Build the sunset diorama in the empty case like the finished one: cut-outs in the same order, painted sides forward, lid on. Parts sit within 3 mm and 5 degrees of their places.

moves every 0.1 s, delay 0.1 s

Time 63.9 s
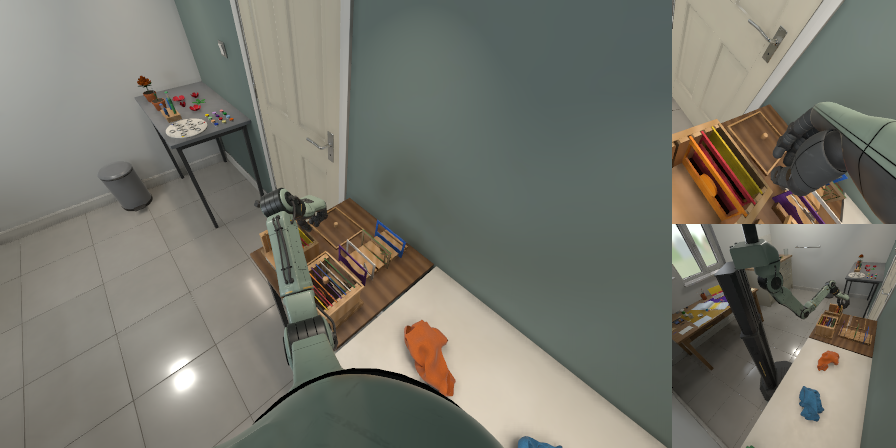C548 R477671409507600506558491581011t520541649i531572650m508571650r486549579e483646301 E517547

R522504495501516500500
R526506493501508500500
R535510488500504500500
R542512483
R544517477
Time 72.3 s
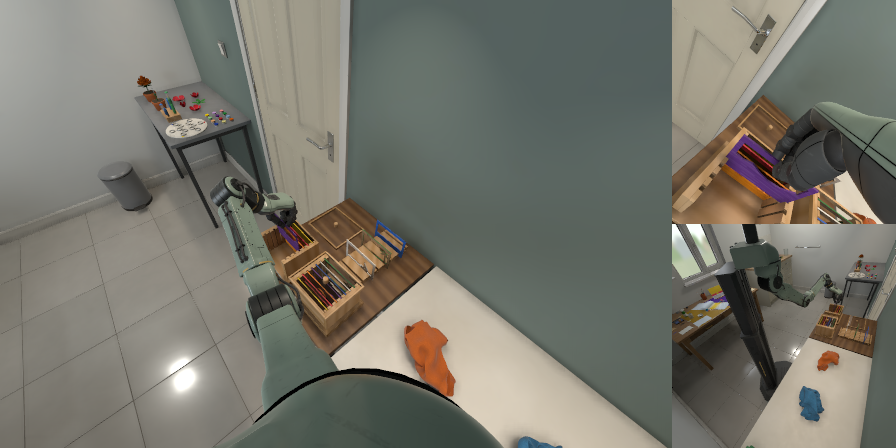C548 R453670409511599501574491567000t520547648i531565650m509564650r486551568e466632310 E517547

R501525499
R501525499
R500522500
R500515500
R500508500
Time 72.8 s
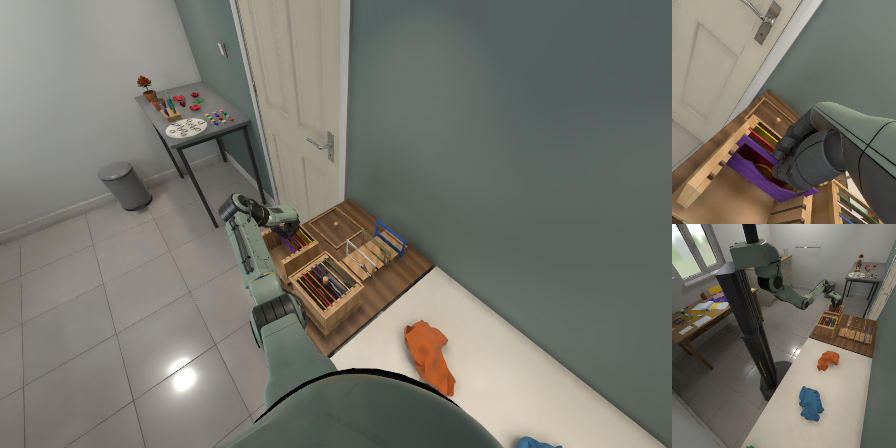C548 R454683408509600503574491566000t520547648i531565650m509564650r486551568e468636307 E517547

R500503500
hold
hold
Rt500509497i499497499m499495498
Rt500503499i500499500m500498499
Rt500499500i500501500m500501500
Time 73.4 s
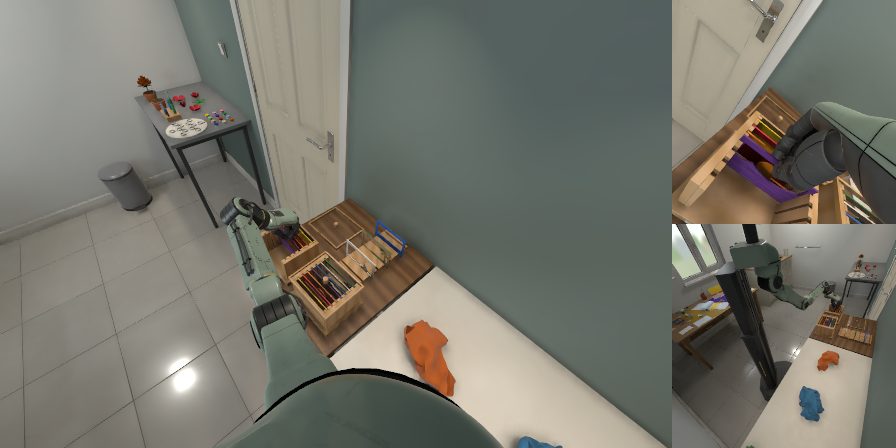C548 R454685408509600503574491566000t520547648i531565650m508564650r486551568e468636307 E517547

hold
Rt500499500i500501500m500501500
Ri500501500m500501500
Rt500497500i500503500m500503500
Rt500496500i500504500m500504500
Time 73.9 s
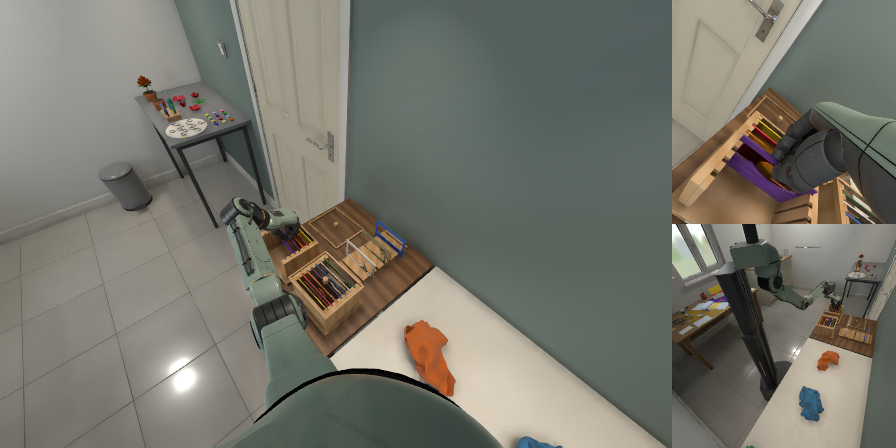C548 R454685408509600503574491566003t520545649i531567650m509566650r486551568e468636307 E517547

Rt500497500m500505500r500499503
Rr500498507
R500499500r500497508
R500495500r500499507
R501490500r500500505
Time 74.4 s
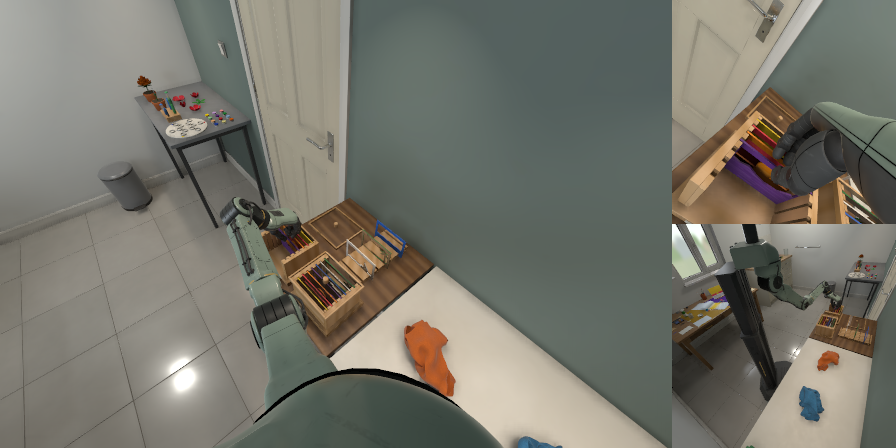C548 R454685408509600503574491566011t520541649i531571650m509572650r486548575e468636307 E517547

R501482500r500500503
R502476500
R511478501500501500500
R523483503
R538489505
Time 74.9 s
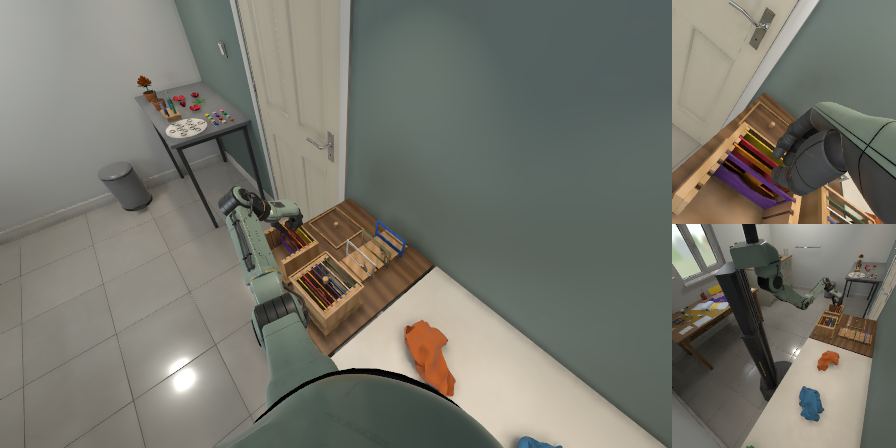C548 R457674409509600503575491566011t520541649i531571650m509572650r487548579e469635307 E517547

R550493506501501500500
R560497507
R566499508501501500500
R569503509501501500500
R570505509501501500500
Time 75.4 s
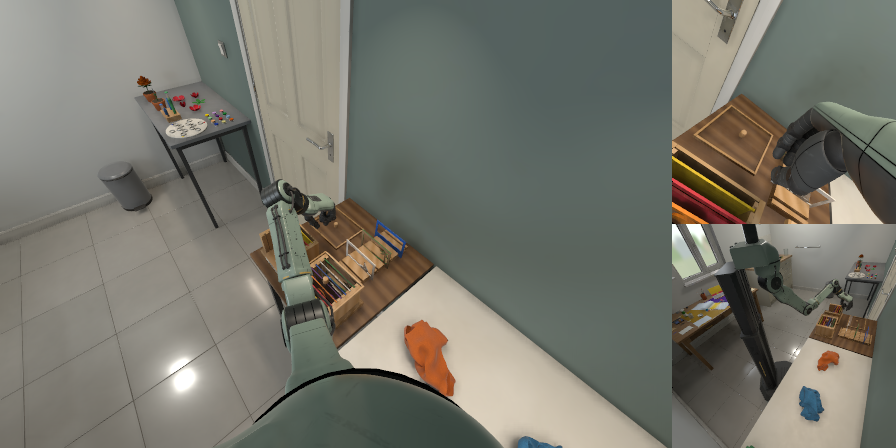C548 R488672413508600504576491565011t520541649i531571650m509572650r487548579e482640307 E517547

R569507508501501500500
R569508508
R568511508501501500500
R565513508
R558513507502501500500
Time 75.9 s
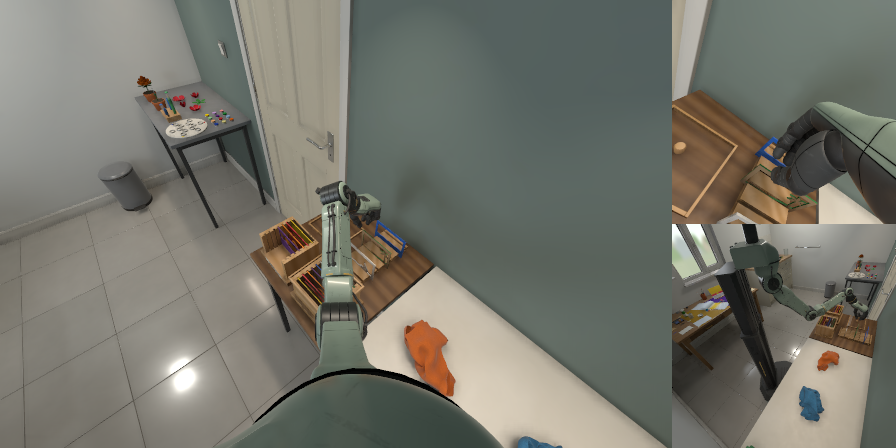C548 R526677417508600505577491563011t520541649i531571650m509572650r487548579e500642308 E517547

R549513506
R539512505
R530510505
R518508503
R510506502
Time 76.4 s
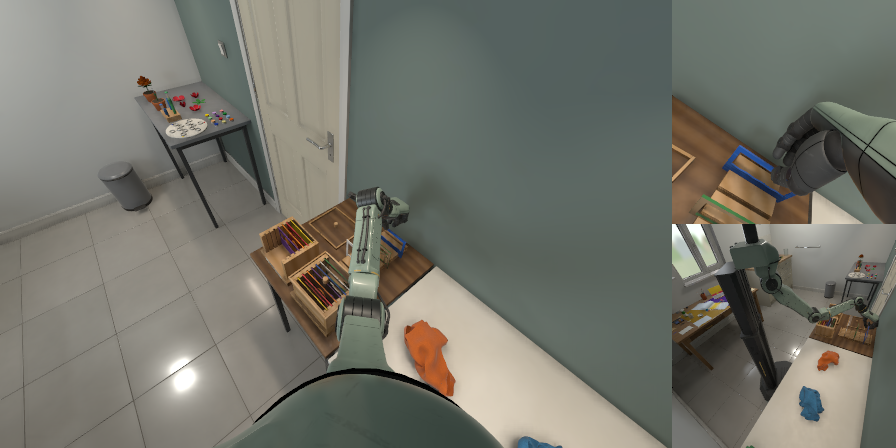C548 R549683420507600506577490563011t520541649i531571650m509572650r487548579e511640310 E517547

hold
R501500500
hold
hold
R500505500
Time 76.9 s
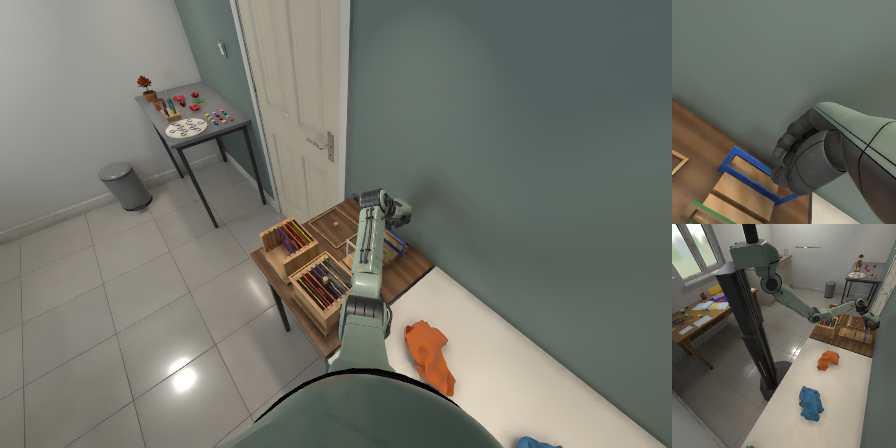C548 R551684421508599507577490563011t520541649i531571650m509572650r487548579e512640310 E517547

R500511501
R501515501
R501516501
R500513500
R500507499
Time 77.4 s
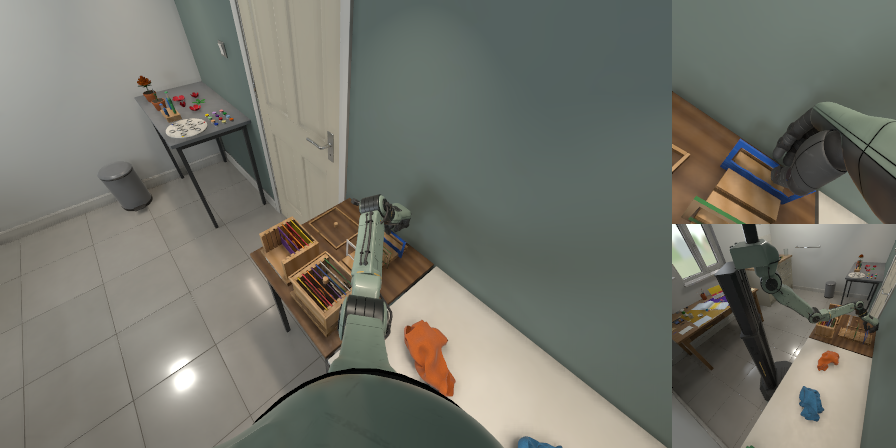C548 R551691421508600506577490563011t520541649i531571650m509572650r487548579e512640310 E517547

R500502500
R500501500
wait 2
Rt500503500i500497500m500496500
Rt500505500i500495500m500494500
Ri500495500m500494500
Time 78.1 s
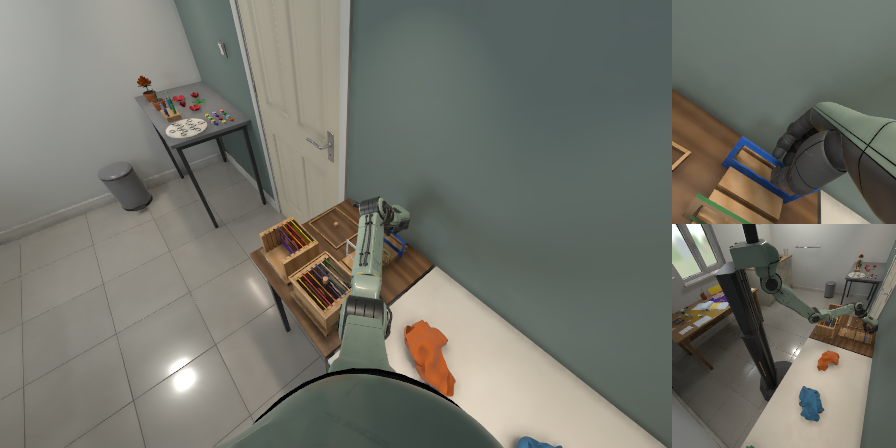C548 R551692421508599507577490563009t520542649i531570650m509571650r487548579e512640310 E517547

Rt500505500i500495500m500494500
Rt500502500i500495500
Rt500504498i499498499m499498498
Rt501510496i499497498m499497497r500500497
Rt501514495i499496498m499495497r500500496
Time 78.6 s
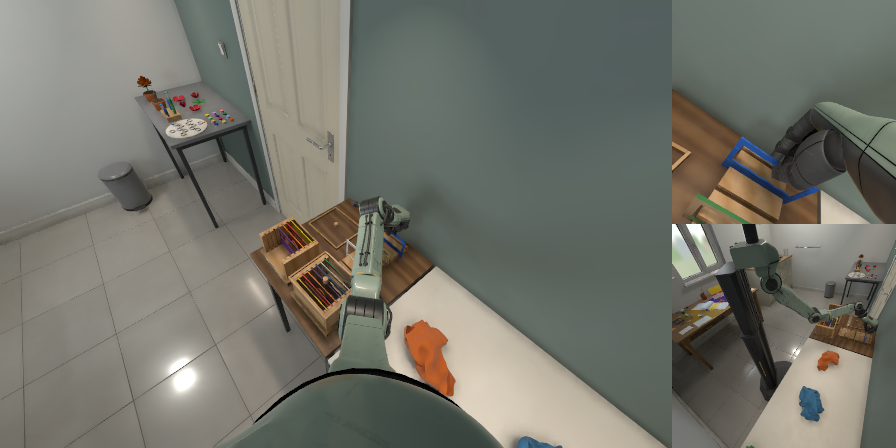C548 R551692421508599507577490563000t520545649i531564650m509564651r487548579e512640310 E517547

R500497500t501512496
R500492500i499495498r500500497
R500483500r500500497
R500472500r500500497
R500463500r500501497
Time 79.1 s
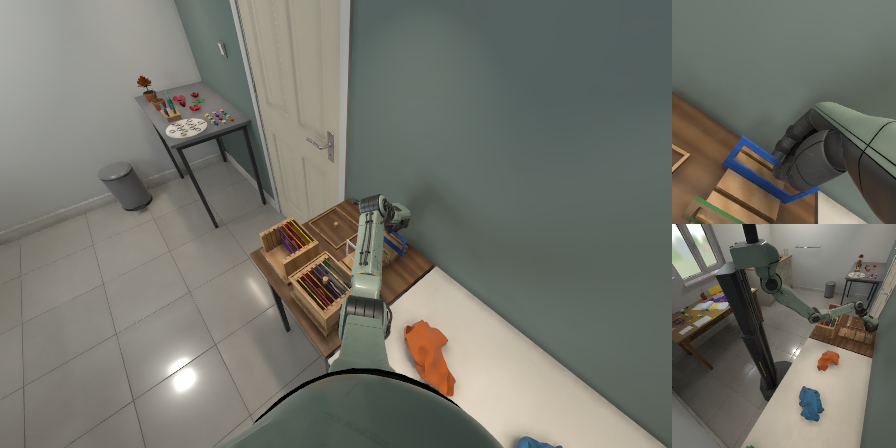C548 R551690421508599507577490563000t520547648i531565650m508565650r487548574e512640310 E517547

R500456500
R495455499r500501497
R485459498499500499500
R469466496r500501497
R452471494498500499500
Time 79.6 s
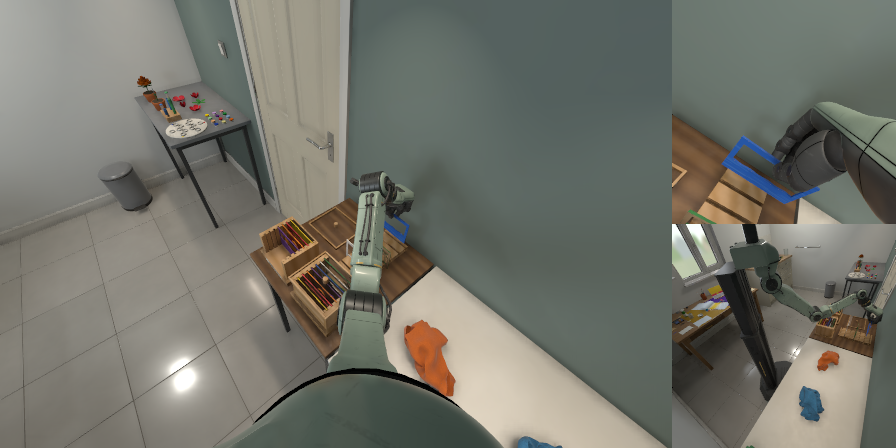C548 R548666420508599507577489563000t520547648i531565650m508565650r486550569e511638312 E517547

R438477492497500499500
R431482491497500499500r500501499
R428487491498500499500
R427490491498500499500
R427493490497500499500
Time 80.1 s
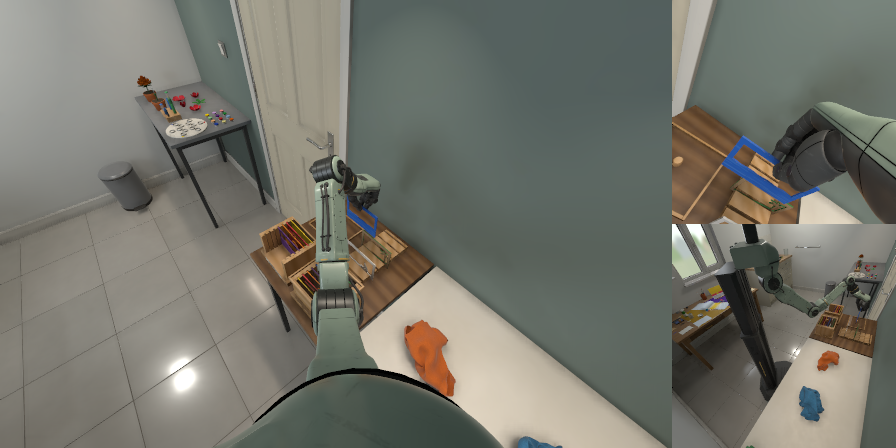C548 R516654416510599504577489563000t520547648i531565650m508565650r486551567e496637313 E517547

R426496490497500499500
R426500490497500499500
R428503490498500499500
R433505491498500499500
R441507492
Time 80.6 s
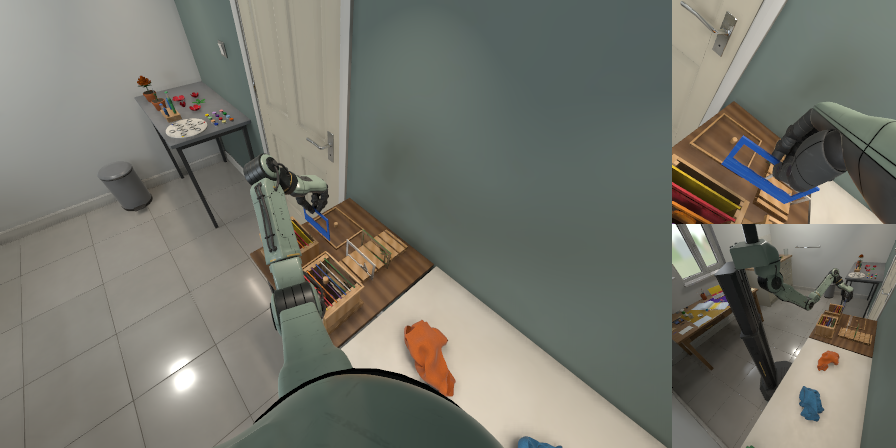C548 R476653410513599500577490563000t520547648i531565650m508565650r486551567e475633313 E517547

R452508493
R463509494
R474509496
R485506498
R493503499
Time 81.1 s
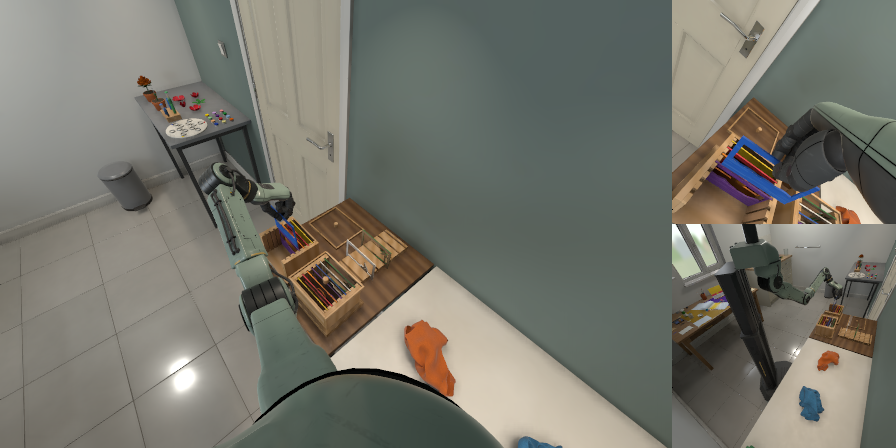C548 R451658407514599499577490563000t520547648i531565650m508565650r486551567e463627312 E517547

R496501500
hold
R500500500
hold
hold
hold
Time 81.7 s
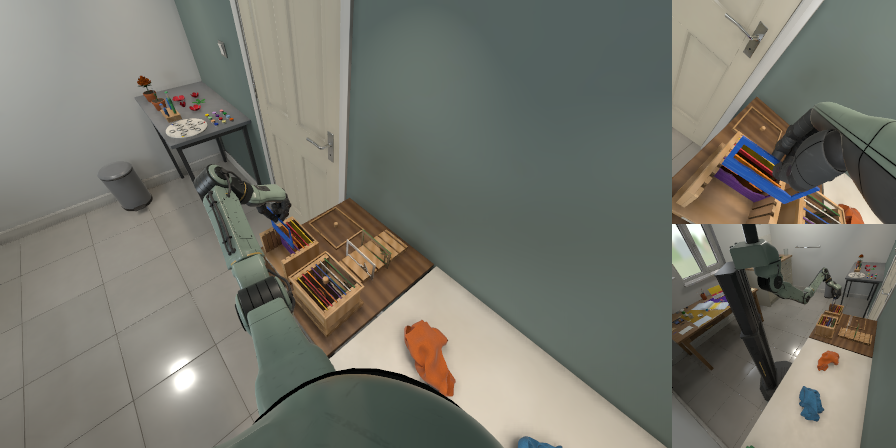C548 R449659406513599499577490563000t520547648i531565650m508565650r486551567e462627312 E517547

R500503500499500499500
R499505500499499499500
R499506500500499499500
R500506500
R500506500
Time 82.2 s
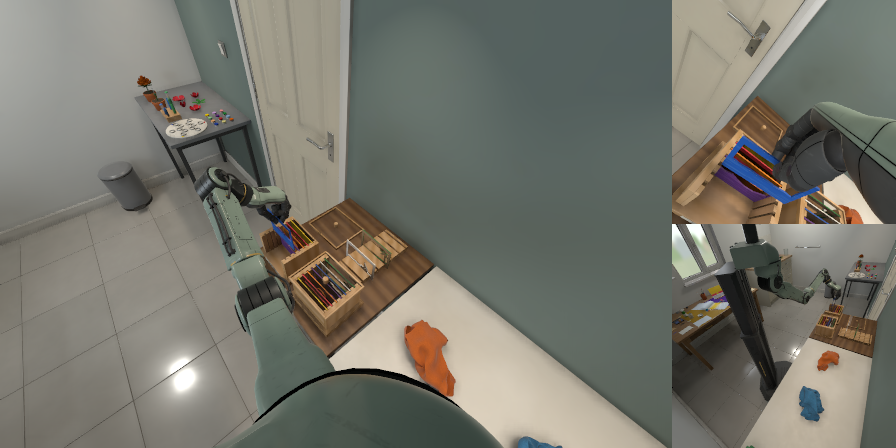C548 R449661406515599498576490564000t520547648i531565650m508565650r486551567e462627312 E517547

R500506500
hold
hold
hold
hold
R499501501
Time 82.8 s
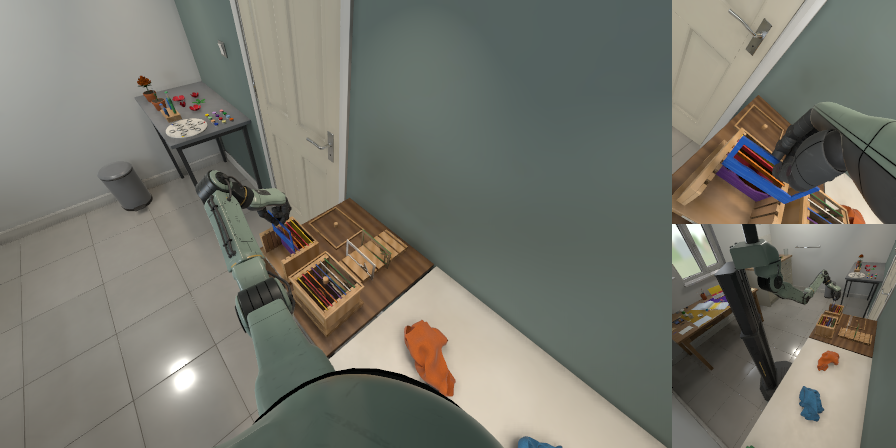C548 R449663407515599498576490564000t520547648i531565650m508565650r486551567e462627312 E517547

R499503502
R499505501501500501500
R500506500
R502507498501500501500
R502507498502500501500
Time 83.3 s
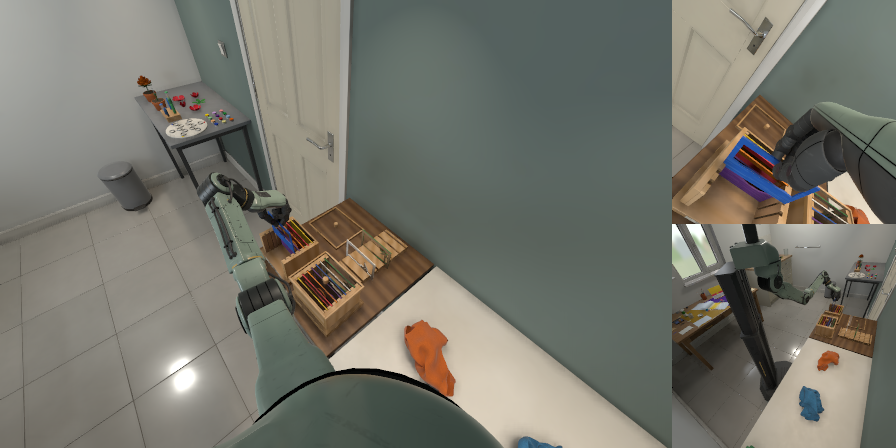C548 R449665407514599499576490564000t520547648i531565650m508564650r486551567e462628311 E517547

Ri498494498m500494497
R500501499
hold
hold
hold
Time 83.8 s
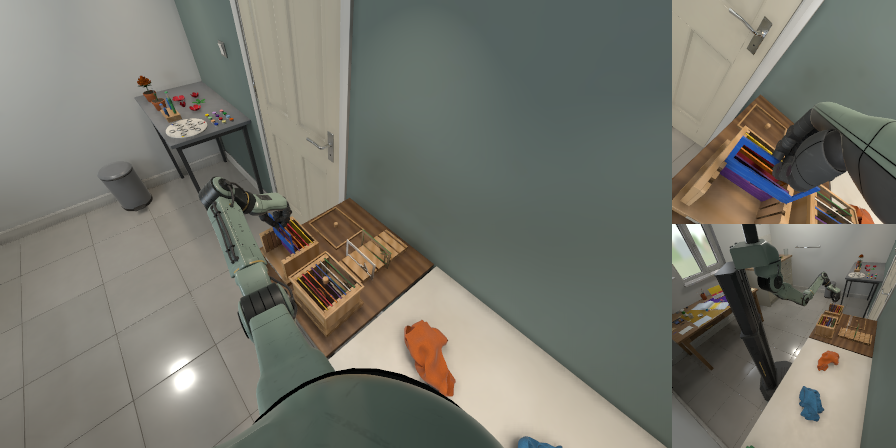C548 R449667406513599501576489564000t520547648i530564650m509564650r486551567e463630310 E517547

R502504499501500502500
R503509497503500503500
R504515496503500503500
R503519497503500502500
R502522498502500501500
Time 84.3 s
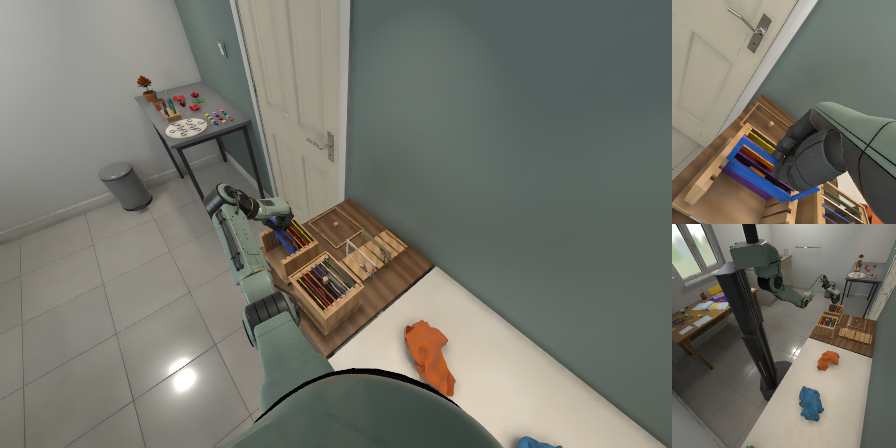C548 R450672406509599504577490564000t520547648i530564650m509564650r486551567e465634307 E517547

R501525499
R500524500
R500521500
R500513500
R500507499
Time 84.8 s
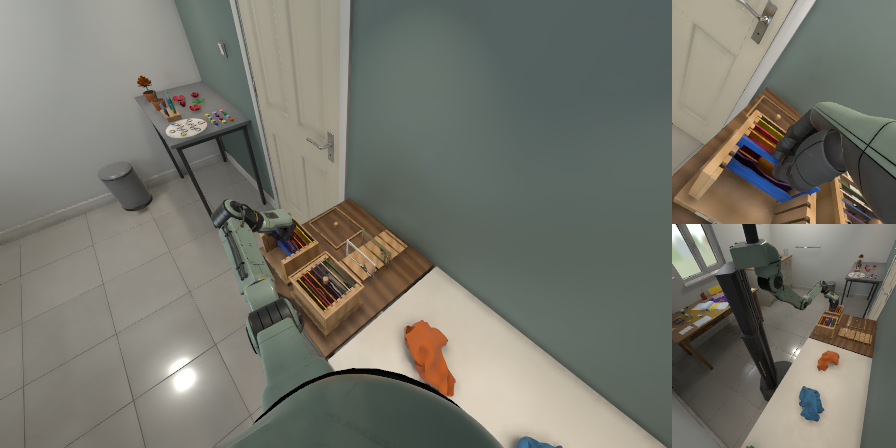C548 R450684405509599505577490563000t520547648i530564650m509564650r486551567e466637305 E517547

R500503499
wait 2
Rt501508497i499496498m499496498
Rt500503499i500499499m500499499
Rt500499500i500501500m500501500
hold
Rt500499500i500501500m500501500
Rt500499500i500501500
Rt500497500i500503500m500503500
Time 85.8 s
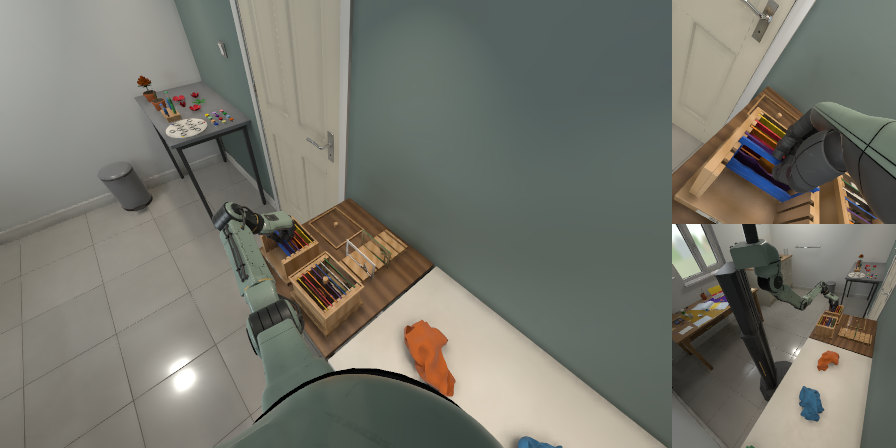C548 R450685405509599506577490563002t519545648i530566650m509566650r486551567e466637304 E517547

Rt500497500i500504500m500504500
Rm500505500r500499504
Ri500502500m500503500r500498506
R500499500t500499500i500501500r500499506
R500495500r500499507
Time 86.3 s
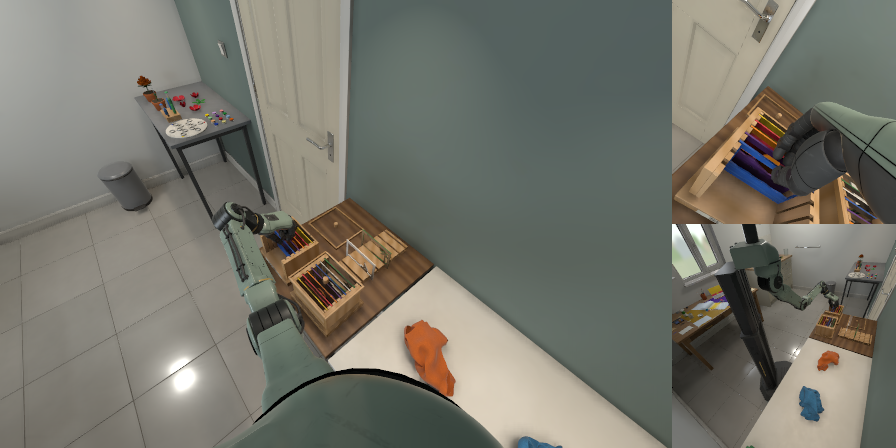C548 R450685405509599506577490563010t519542648i530570650m509571650r487550571e466637304 E517547

R501489500r500499506
R501481500r500499505
R503475500
R513476498
R527482496
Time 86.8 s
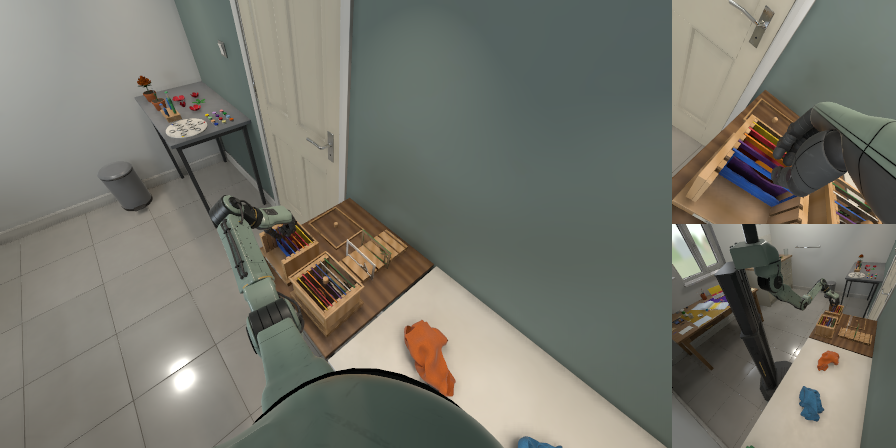C548 R451677405509599506577489563011t519541648i530571650m509572650r487548579e466637305 E517547

R543490495
R555496493500500501500
R564501491
R569506490500501500500
R570510490
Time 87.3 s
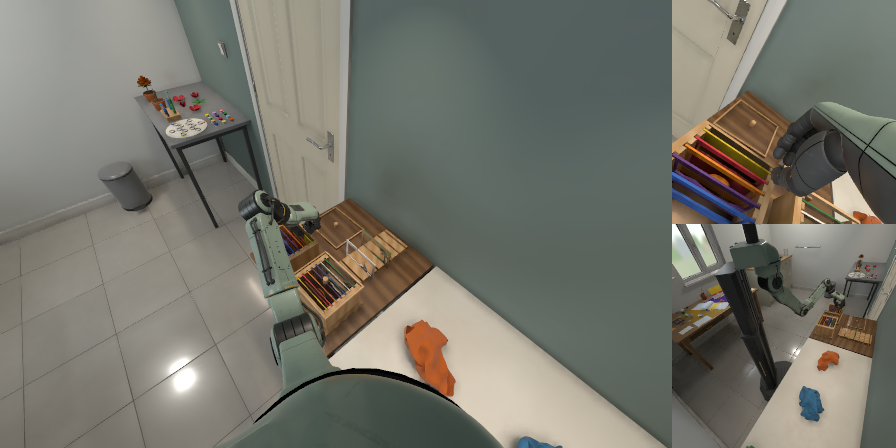C548 R475672402507600506577490564011t519541648i530571650m509572650r487549579e479645299 E517547

R567513491
R560515492
R552516493
R540516494
R530514495
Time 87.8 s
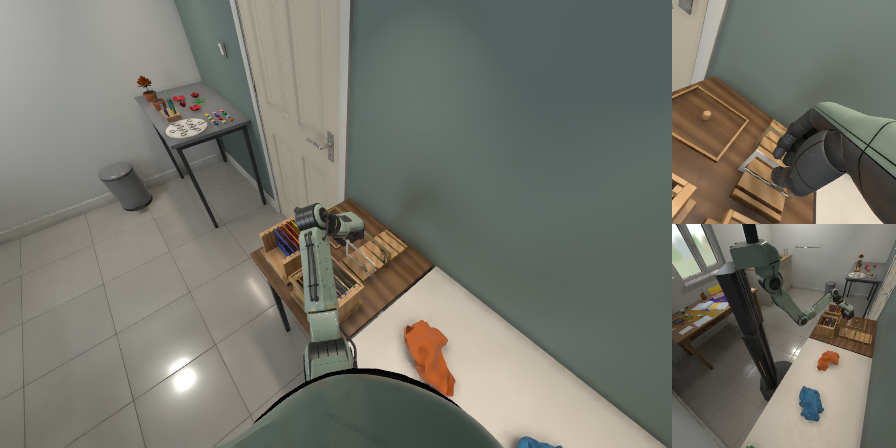C548 R510679397507600506577491563011t519541648i530571650m509572650r487549579e495653291 E517547

R519511497
R511507499
R505503500
R501501500501500500500
hold
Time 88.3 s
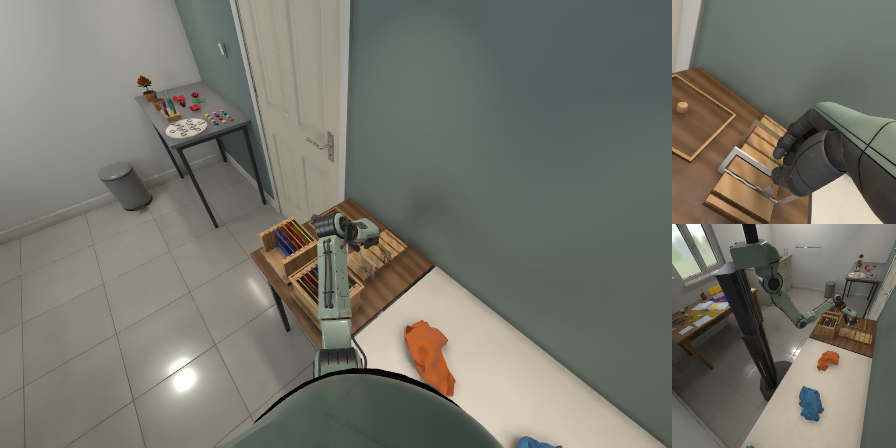C548 R520684396508600506577490563011t519541648i530571650m509572650r487549579e499655288 E517547

hold
R500505500
R501511500
R501515500
R500515500
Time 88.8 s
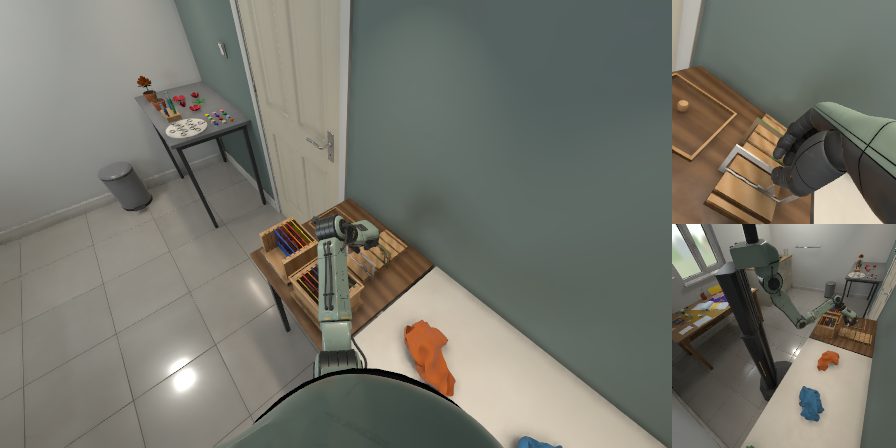C548 R520687396508599507577490563011t519541648i530571650m509572650r487549579e499656287 E517547

R500512499
R500508499
hold
R500501500
hold
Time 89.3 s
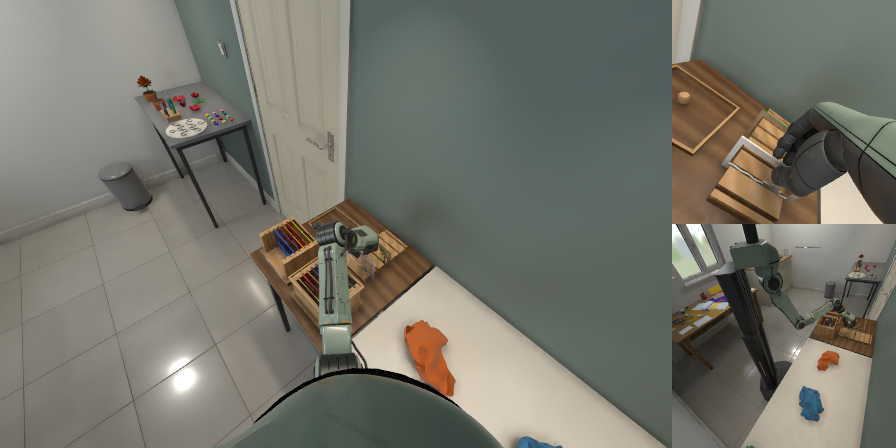C548 R520692395508599507577490563011t519541648i530571650m509572650r487549579e499656285 E517547

hold
Rt500502500i500498500m499496500
Rt500504500i500496500m499495500
Rm500495500
Rt500504500i500496500m500495500
Rt500503500i500496500m500495500
Rt500499500i500496500m500499499
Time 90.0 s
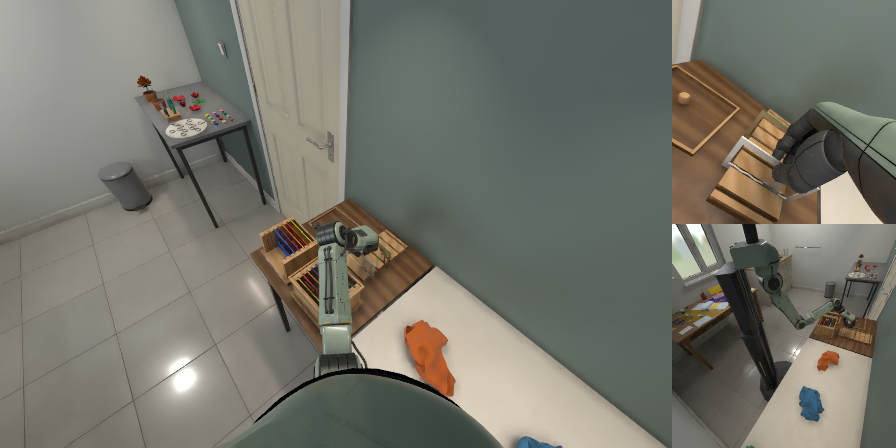C548 R520692396508599507577490563003t519545648i530567650m508566650r487549579e499656285 E517547

Rt500502499i500500499m500498499
Rt501508498i500499499m500497498r500500498
Rt501513496i499497499m500495498r500500496
Rt501512496i499495498m499494497
R500497500m499493497r500500497
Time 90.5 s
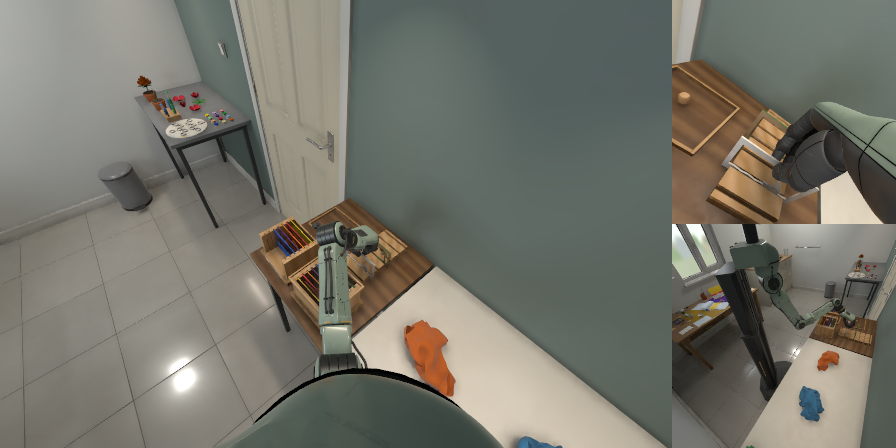C548 R520692396508599507577490563000t520547648i531565650m508564650r487549577e499656285 E517547

R500492500t501511496i499495498r500500497
R500482500r500500497
R500471500r500501497
R500461500r500501497
R499453500
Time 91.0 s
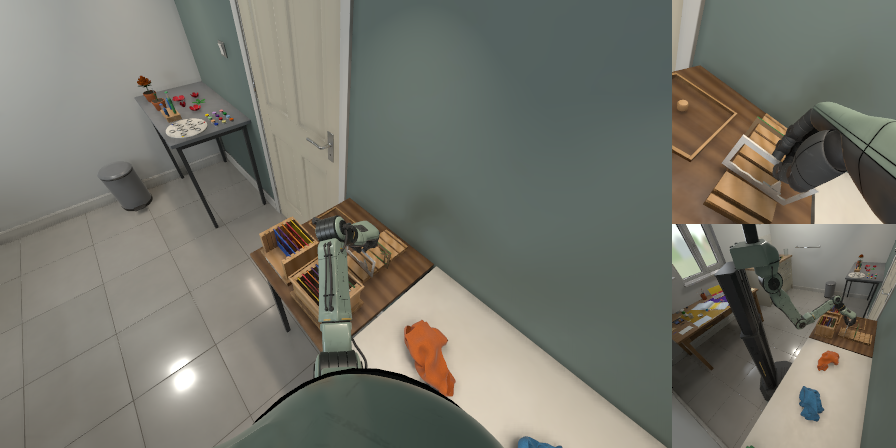C548 R520687396508599507577490563000t519547648i531565649m508564650r487549573e499656287 E517547

R493452501499501499500r500501497
R481456503
R463462505498500499500
R446469506497500499500r500501499
R434476507497500498500
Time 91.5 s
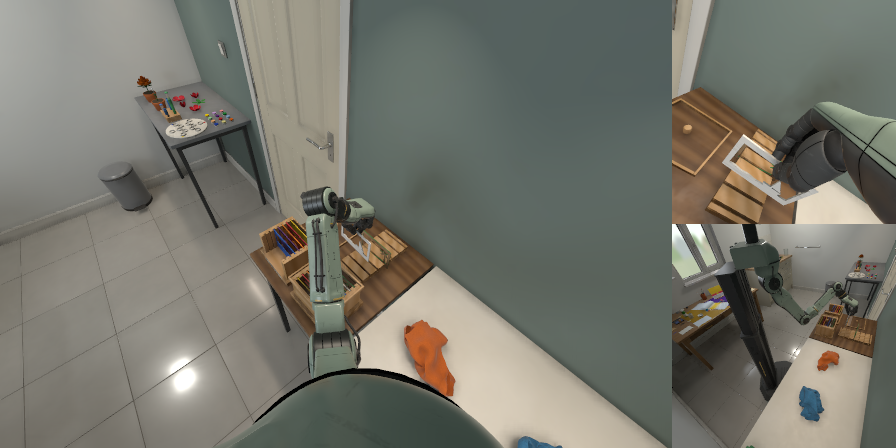C548 R511661397509599506577489562000t519547648i531565649m508564650r486550568e494650297 E517547

R428483508497500498500
R427490509497500499500
R427496509497500499500
R432501507498499499500
R439505506499499499500
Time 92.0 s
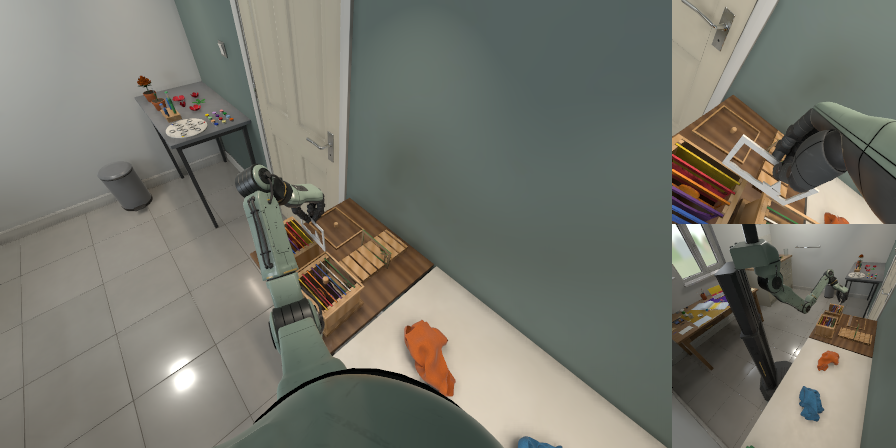C548 R473653401512599500577490563000t519547648i531565649m508564650r486551568e474638307 E517547

R449509505499500500500
R461511504
R474510503
R485507502500499501500
R493504501
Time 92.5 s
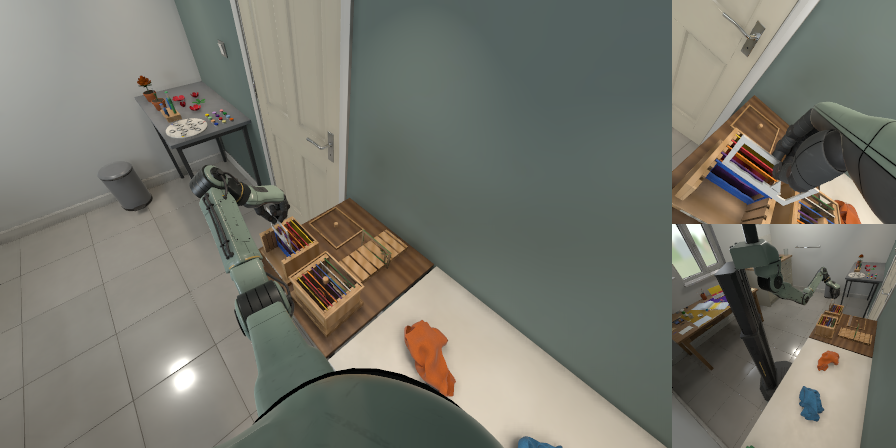C548 R448657403514599499577490563000t519547648i531565649m508564650r486551568e461628310 E517547

R497502501
hold
R500500500
hold
hold
R501502500499498500500
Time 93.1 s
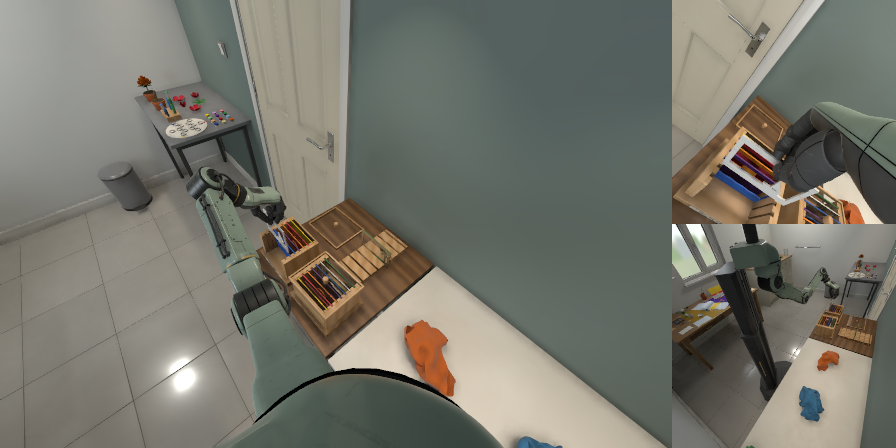C548 R445659404513599499577491563000t519547648i531565649m508564650r486551568e460627311 E517547

R501505500499496499500
R501506500500497499500
R500506500
R500506500
R500506500
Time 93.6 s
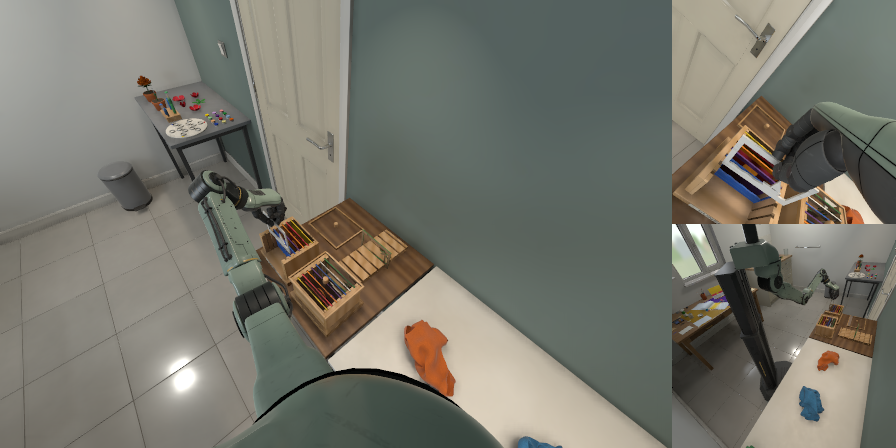C548 R446661404514599498574490566000t519547648i531565649m508564650r486551568e461629310 E517547

R500504500
hold
hold
R499501501
R499503502
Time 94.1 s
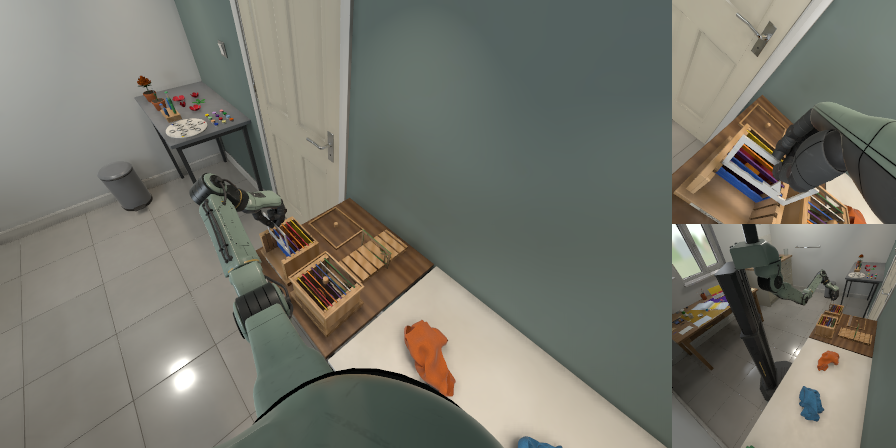C548 R445663404514599498574490566000t519547648i531565649m508564650r486551568e461629310 E517547

R499504501
R500506499501500501500
R501507498
R502507498502499501500
R501504499
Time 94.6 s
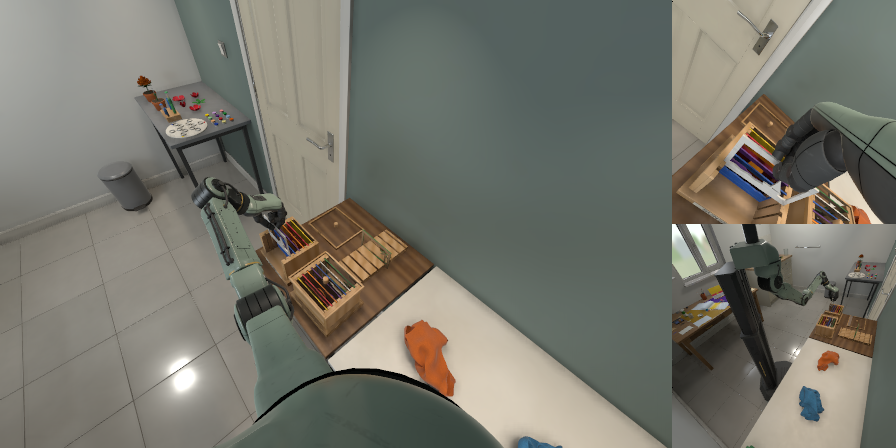C548 R445666404513599500574490566000t519547648i531565649m508564650r486551568e461630309 E517547

R501502500500500501500
R500500500
hold
hold
R502504498502500501500
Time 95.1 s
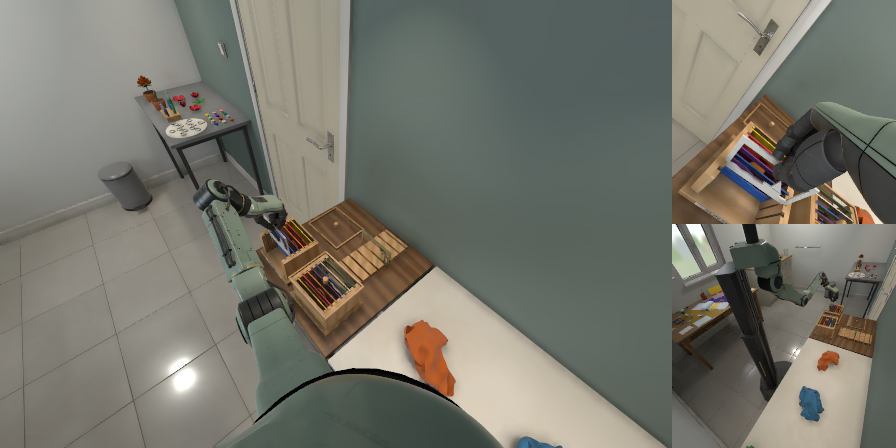C548 R445667404512599500574491567000t519547648i531565649m508564650r486551568e462631308 E517547

R503510497503500502500
R503516496503500502500
R503519497503500502500
R502523498502500502500
R501525499501500501500
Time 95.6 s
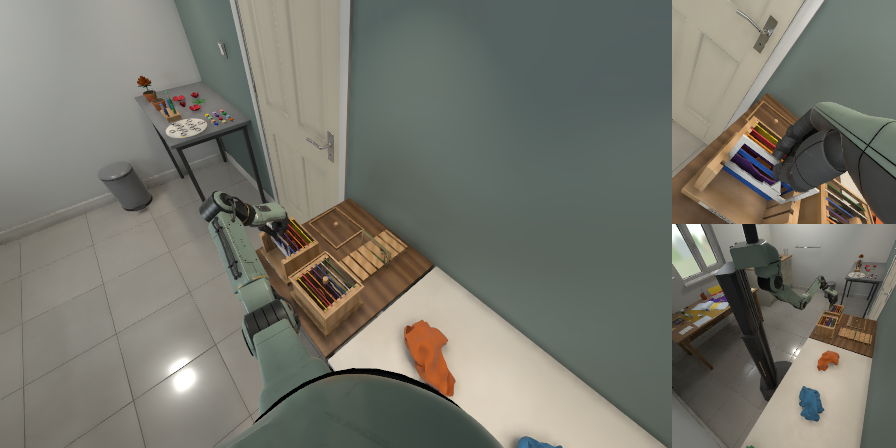C548 R446673402509599505574490566000t519547648i531565649m508564650r486551568e464636304 E517547

R500522500
R500519500
R500513500
R501508499
hold
